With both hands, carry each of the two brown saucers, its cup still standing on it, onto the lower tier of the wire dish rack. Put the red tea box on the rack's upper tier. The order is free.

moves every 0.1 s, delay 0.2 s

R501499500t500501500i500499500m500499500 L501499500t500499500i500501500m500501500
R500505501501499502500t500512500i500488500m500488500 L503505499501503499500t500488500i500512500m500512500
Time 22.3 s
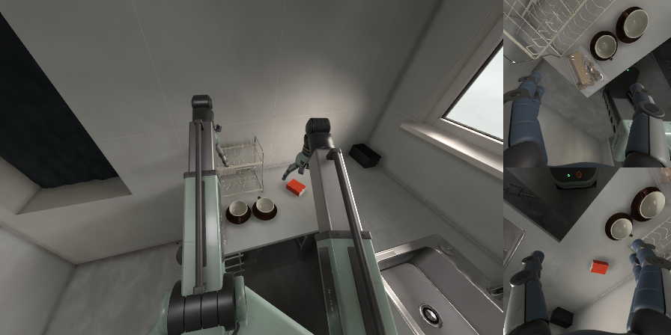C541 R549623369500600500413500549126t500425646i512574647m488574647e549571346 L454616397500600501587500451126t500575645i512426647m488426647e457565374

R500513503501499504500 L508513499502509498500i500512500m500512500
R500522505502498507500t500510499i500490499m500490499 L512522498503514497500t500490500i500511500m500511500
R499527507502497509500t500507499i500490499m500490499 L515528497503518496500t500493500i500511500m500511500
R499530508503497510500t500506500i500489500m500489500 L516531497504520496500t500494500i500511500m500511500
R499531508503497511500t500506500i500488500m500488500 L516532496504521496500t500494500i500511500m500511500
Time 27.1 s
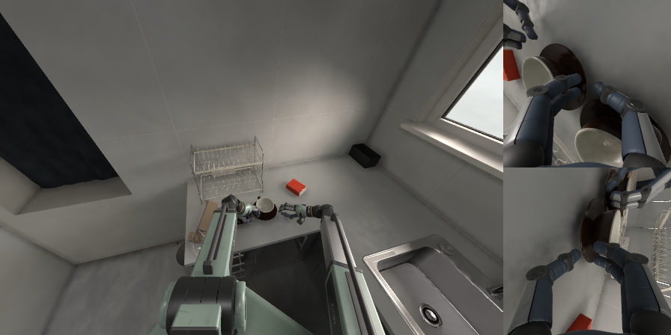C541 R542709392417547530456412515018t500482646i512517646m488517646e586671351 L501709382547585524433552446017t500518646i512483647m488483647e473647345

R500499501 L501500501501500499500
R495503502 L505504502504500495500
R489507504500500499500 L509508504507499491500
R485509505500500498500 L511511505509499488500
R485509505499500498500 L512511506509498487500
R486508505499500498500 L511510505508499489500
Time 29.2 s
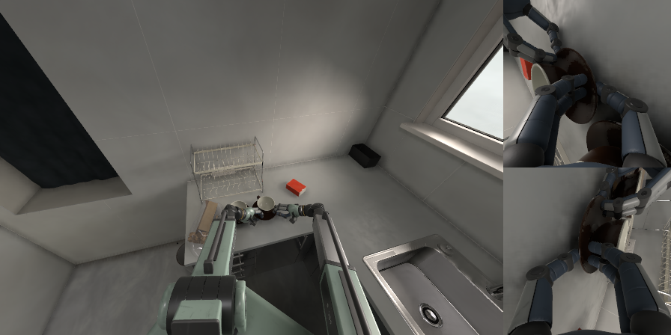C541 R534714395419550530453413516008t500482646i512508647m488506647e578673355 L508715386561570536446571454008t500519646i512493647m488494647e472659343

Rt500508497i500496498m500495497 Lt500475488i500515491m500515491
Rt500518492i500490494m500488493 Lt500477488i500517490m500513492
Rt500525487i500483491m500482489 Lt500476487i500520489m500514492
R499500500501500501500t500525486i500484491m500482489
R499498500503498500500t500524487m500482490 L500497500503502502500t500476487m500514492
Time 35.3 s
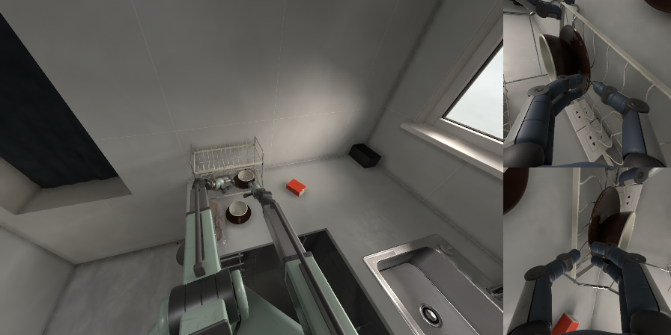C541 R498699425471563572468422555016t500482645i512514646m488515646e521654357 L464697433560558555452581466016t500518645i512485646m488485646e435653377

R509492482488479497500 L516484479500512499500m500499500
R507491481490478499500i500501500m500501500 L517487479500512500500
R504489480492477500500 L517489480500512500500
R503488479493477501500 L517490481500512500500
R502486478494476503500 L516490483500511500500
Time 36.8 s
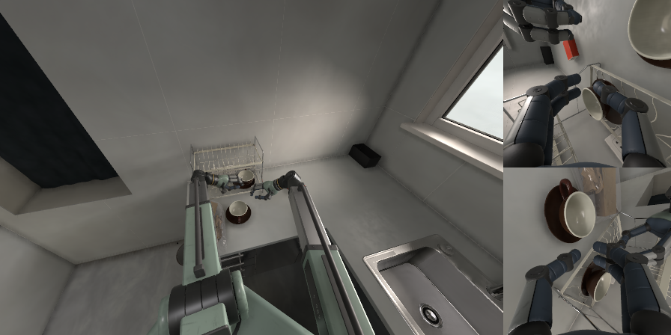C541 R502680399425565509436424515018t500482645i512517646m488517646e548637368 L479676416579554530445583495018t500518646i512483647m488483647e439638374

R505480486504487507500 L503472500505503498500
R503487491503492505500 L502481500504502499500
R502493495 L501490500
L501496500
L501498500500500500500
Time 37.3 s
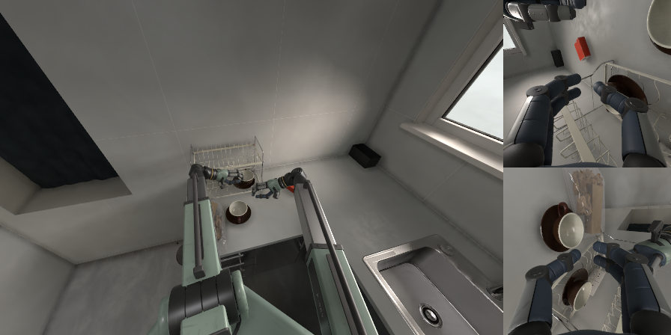C541 R503673393418557499443418500018t500482645i512517646m488517646e553634369 L480667416581550530446584503018t500518646i512483647m488483647e439632374

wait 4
R501503500e500503501 L500502500e500504500
R501509500e500510501 L500509499e500510500
R501517500e500518501 L501517499e500518500
R501524500e500525501 L501524499e500526500
R501530499e500531501 L501530500e500531500
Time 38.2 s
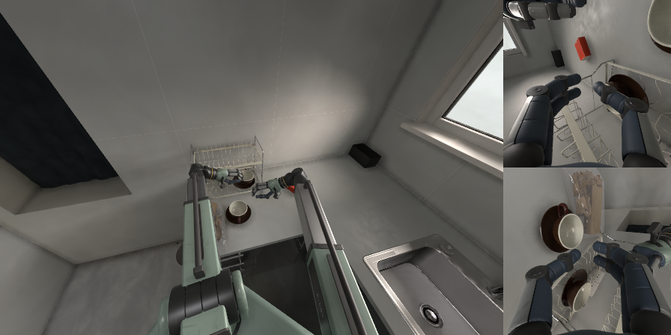C541 R503674393418557499443418500018t500482645i512517646m488517646e553637369 L480668416581550530446584503018t500518646i512483647m488483647e439634374

R500536499e500536501 L501536500e500536500
R500536499e500536501 L500536500e500536500
R500534500e500534501 L500534500e500534500
R501526500e500527501 L500527499e500528500
R501525500e500527501 L501526499e500527500
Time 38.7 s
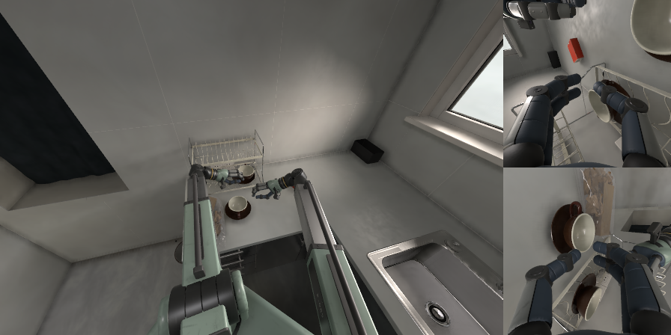C541 R510678392418557500443418501018t500482645i512517646m488517646e559641367 L487671415581550529447584504018t500518646i512483647m488483647e445638374

R501526499e500527501 L501526499e500528499
R501529499e500529501 L501528499e500530500
R501529499e500530501 L501529500e500530500
R500529500e500530501 L501529500e500530500
R500525500e500527501 L501525500e500527500
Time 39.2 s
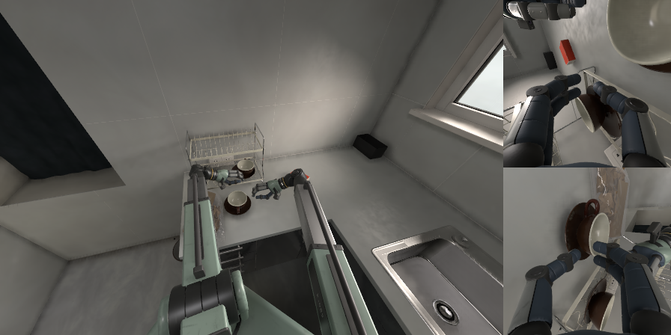C541 R508677393418557500443418501018t500482645i512517646m488517646e557639368 L485670416581550529446584504018t500518646i512483647m488483647e443636375

R500519500e500521501 L500519499e500521500
L500510499
R501504499
hold
L501500500
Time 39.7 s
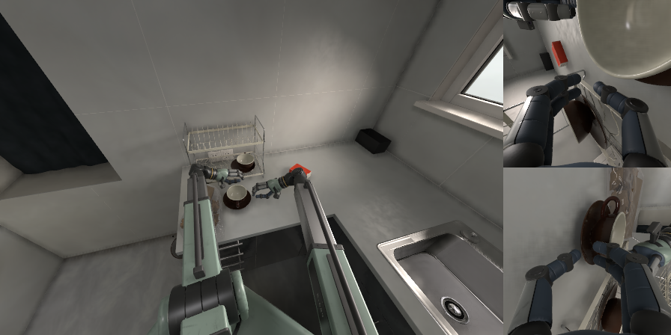C542 R504678391418557500443418501018t500482645i512517646m488517646e553640366 L482672414581550529446584504018t500518646i512483647m488483647e440637373

hold
hold
hold
R494504500
R489508500
R484510500
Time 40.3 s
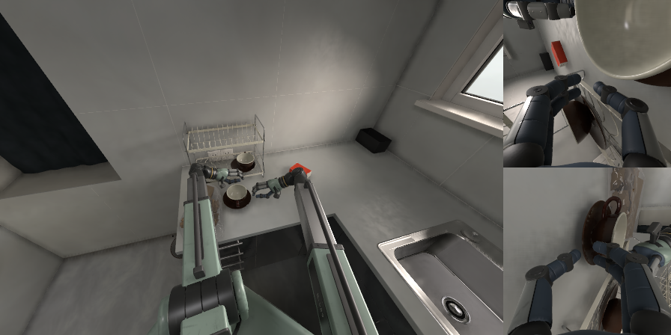C541 R503673396418557500443418501018t500482645i512517646m488517646e552635371 L481667419581550529446584504018t500518646i512483647m488483647e438632378

R484510500
R486508500
R488507500
R490505499
R492503499
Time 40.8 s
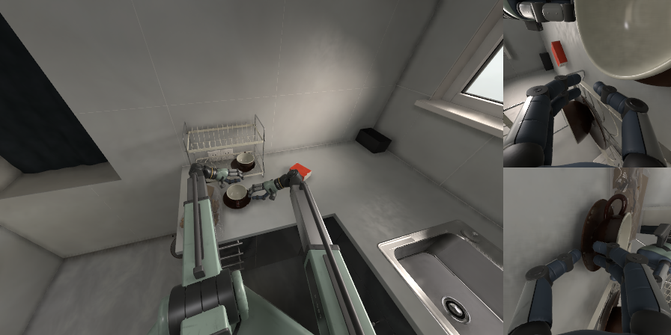C541 R497677397418557500443418501018t500482645i512517646m488517646e547638372 L481667419581550529446584504018t500518646i512483647m488483647e439632378

R495501499
hold
hold
Rt500504500i500496500m500496500
hold
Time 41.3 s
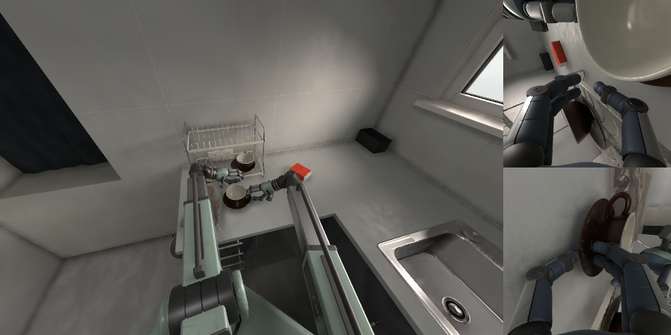C541 R495678396418557500443418501017t500482645i512517646m488517646e545639371 L481667419581550529446584504018t500518646i512483647m488483647e438632378

Rt500499500i500496500m500495500
R500499500i500496500m500495500
Ri500496500m500495500
Ri500496500m500495500
Ri500496500m500495500
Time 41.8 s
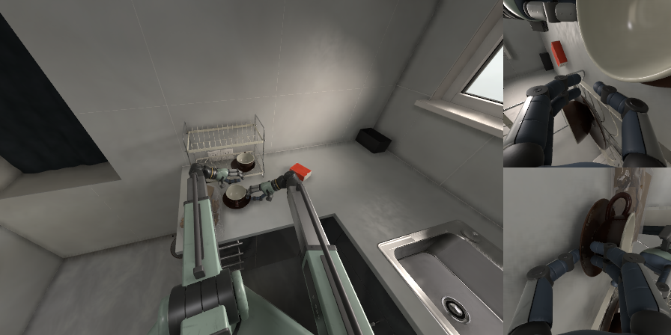C541 R495678396418557500443418501012t500482645i512512646m488511647e545639371 L481667419581550529446584504018t500518646i512483647m488483647e438632378

Ri500496500m500495500
Ri500496500
Rt500503499i500498499m500498499
Rt500513496i500492497m500492496
Rt500504500i500498500m500499500
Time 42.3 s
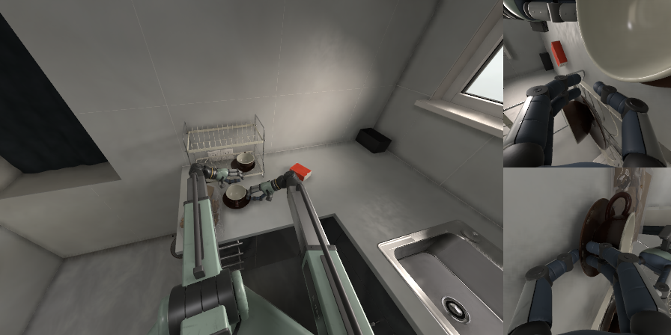C541 R495678397418557500443418501006t500482645i512506646m488505647e545639371 L481667419581550529446584504018t500518646i512483647m488483647e439632378

Rt500505498i500497499m500496499
Rt500514493i500490495m500488494
Rt500524487i500483490m500481489
Rt500524487m500481489
R502499499t500524487i500483491m500481489
R510499499
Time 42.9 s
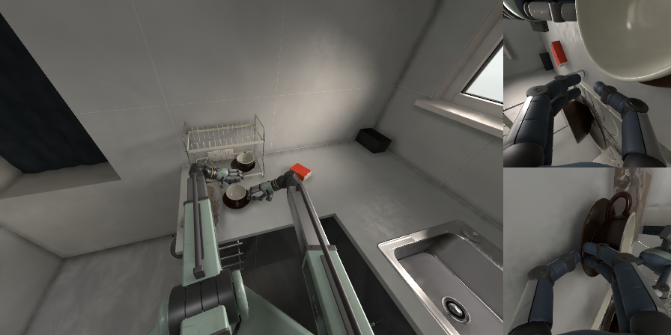C541 R495679396418557500443418501000t500486644i512502645m488502645e545639371 L481667419581550529446584504018t500518646i512483647m488483647e438632378

R521499500
R531499500
R537499500
R541499500
R542499500
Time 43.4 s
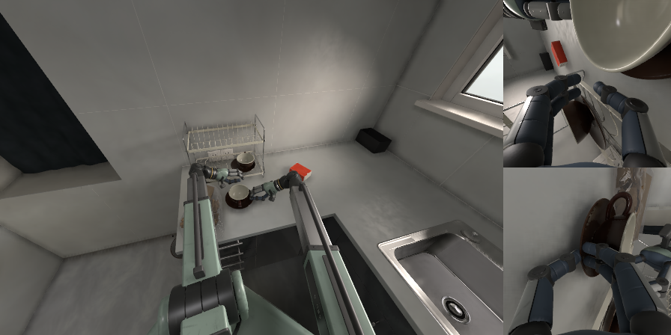C541 R501679397418557500443418501000t500486644i512502645m488502645e552640371 L481667419581550529446584504018t500518646i512483647m488483647e439632378

R541500500
R538500500
R533500500
R528500500
R518500500
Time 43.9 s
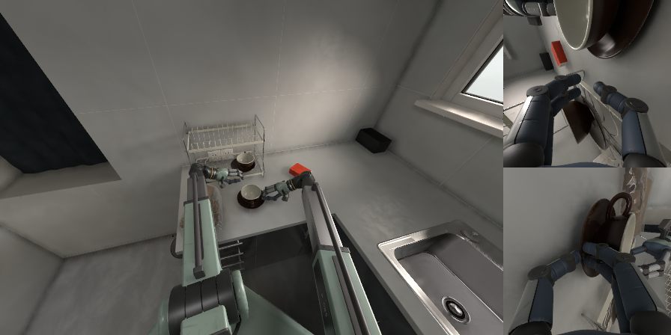C541 R517679397418557500443418501000t500486644i512502645m488502645e565640372 L481667419581550529446584504018t500518646i512483647m488483647e438632378

hold
hold
hold
hold
R502499500t500512495i500491496m500490495
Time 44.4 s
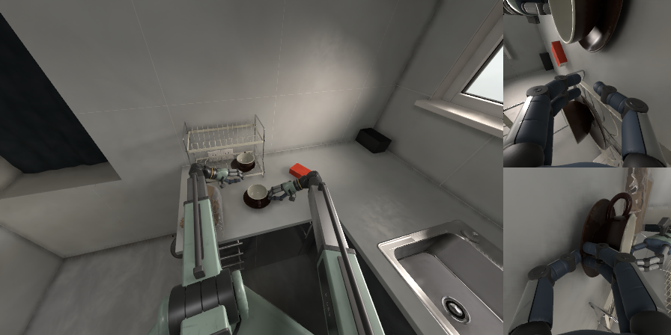C541 R523679397418557500443418501000t500487644i512502645m488502645e569640372 L481667419581550529446584504018t500518646i512483647m488483647e439632378

R502498500t500499500i500499500m500499500
R503497500t500498500i500502500m500502500
Rt500496500i500504500m500504500
R503496500t500494500i500512500m500512500
R504495499t500494500i500512500m500513500
R508493499t500498501i500509501m500510501
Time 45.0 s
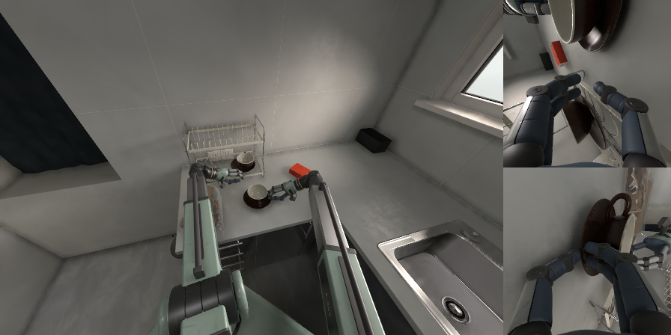C541 R523678397418557500443418501006t500483644i512506646m488505646e569639372 L481667419581550529446584504018t500518646i512483647m488483647e438632378

R512492499t500503501
R517489499 L500499498
R519488499t500502500 L501500497499499500500
R516487497499501498500i500501500 L501502492496495500500
R511489495498503496500 L502505487491490499500
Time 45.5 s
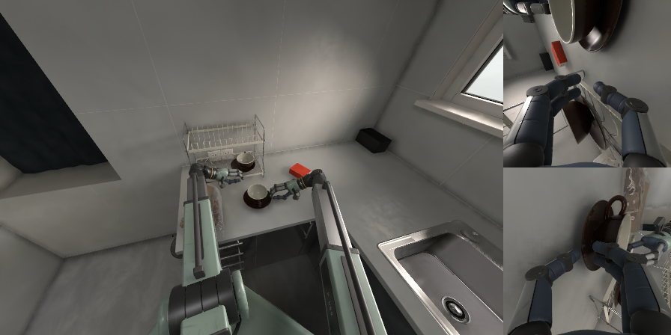C541 R528675397418557500443418501017t500482645i512516646m488517647e574637372 L481667419581550529446584504018t500518646i512483647m488483647e438632378

R505491492496506495500 L503506481487485499500
R502492490496508494500 L502507477484483499500
R499492488496511493500 L501507473483483500500
R498493486497514492500 L499506470482484500500
R496494484497518493500 L498504468483487502500
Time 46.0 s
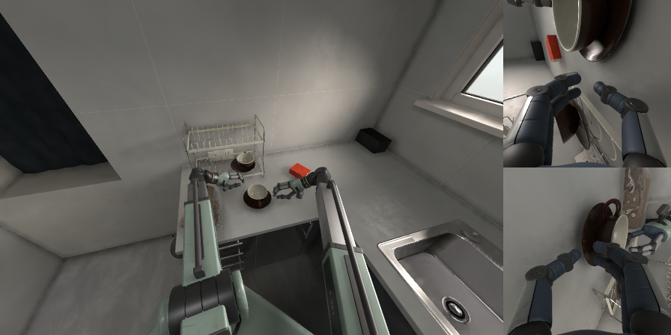C541 R531672394422563504438422510018t500482645i512517646m488517647e573631367 L481670412576555535449583479018t500518646i512483647m488483647e442632367

R495496483498521494500 L497502467484492503500
R494498482500523496500 L497500467487500505500
R493500481502524498500 L499500466491507505500
R491503480503524500500 L503501466497514505500
R490505480503522501500 L508503466502517504500
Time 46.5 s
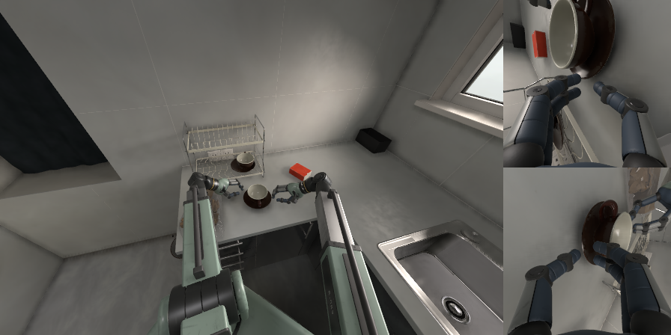C541 R529671388431569522437428528018t500482645i512517646m488517647e568626353 L480671400570564530449575458018t500518646i512483647m488483647e444629358

R491506482503518502500 L512505468505516502500
R492505485502513501500 L513505472506512501500
R495503490502508501500 L510504482
L506501491503504500500
L502500497
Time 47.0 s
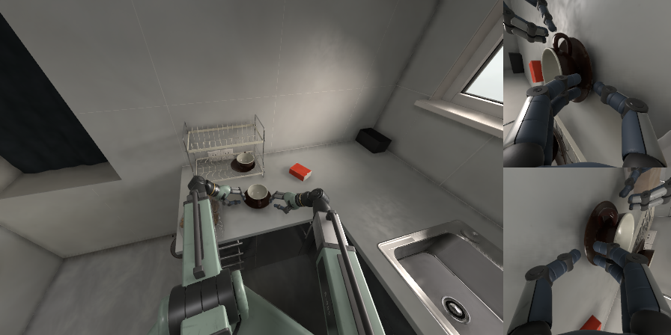C541 R526673381439567543447426541018t500482645i512517646m488517647e559629331 L484673386572566519439574473018t500518646i512483647m488483647e447629351

L501499499500501500500
L500499500
hold
R498502501501500501500 L503502501501500498500
R494506504503500504500 L508506502502499495500
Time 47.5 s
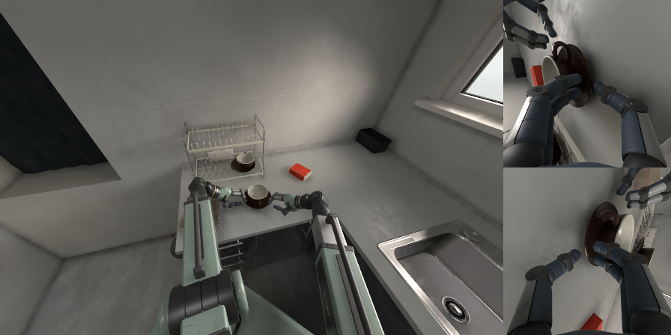C541 R525673381439566544448425541018t500482645i512517646m488517647e559629330 L484673385573566518438575474018t500518646i512483647m488483647e447629351

R489510507504500506500 L512509502503499492500
R488512508505500507500 L514511503503499491500
R488511508505500507500 L513510503503499492500
R489509507504500506500 L512508503502499493500
R491506506503500504500 L511506502
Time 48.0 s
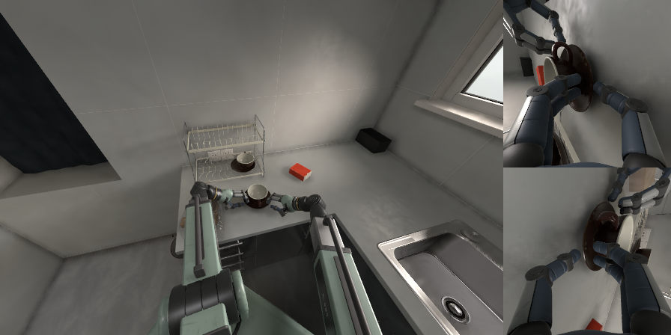C541 R521677383435560547453420537018t500482645i512517646m488517647e558636330 L488677386578558521446581476018t500518646i512483647m488483647e448635350

R492504505 L510504502501500497500
R495502504501500501500 L508502501
hold
R498500501
Lm500498500
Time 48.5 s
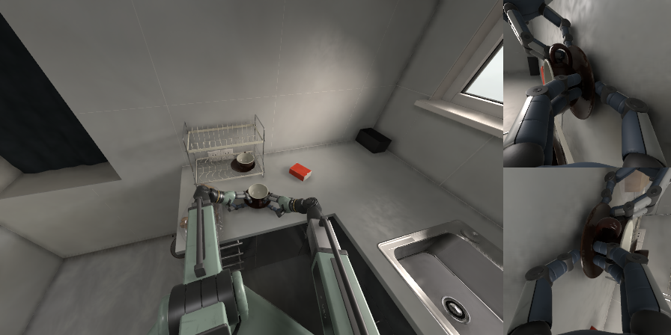C541 R518678386433556549457417535018t500482645i512517646m488516647e557639332 L492679387581554522450584477017t500518646i512483647m488484646e449639351

Rt500504500i500495500m500495500 Li500505500m500504500
hold
Rt500504500m500495500 Li500505500
Rt500499500i500495500m500495500 Li500505500m500504500
Ri500495500m500495500 Li500505500m500504500
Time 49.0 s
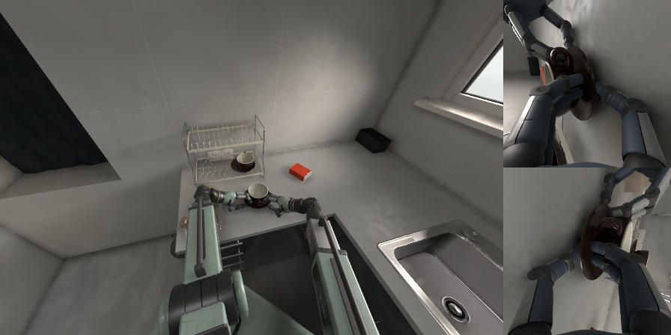C541 R518679386433556549456417535011t500484646i512513646m488512647e556639332 L492678387581554522450584477014t500519646i512487647m488488646e449639351

Ri500495500m500495500 Li500505500m500504500
Ri500495500m500495500 Li500505500m500504500
R501499500t500501500i500499500m500499500 Li500504500m500504500
Rt500509497i500495497m500495497 Lt500498499i500501499m500500499
Rt500505500i500497500m500498500 Lt500491497i500505497m500504498
